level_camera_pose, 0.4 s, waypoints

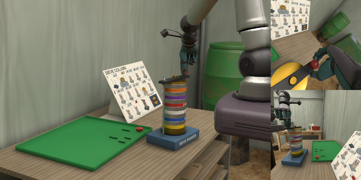R 215 249 1432, 0 100 -1, 15 1 99, 37, tips 15 21 125, 24 72 125, 7 72 125, -10 41 64, -22 40 58. Base. Camera 551, 0 23 97, 100 0 0
R554562608500600499515501599037t500500500i500500500m500500500r500500500l500500500 B500500500

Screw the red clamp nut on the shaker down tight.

R554562608500600500467500595037r500499501l501500501
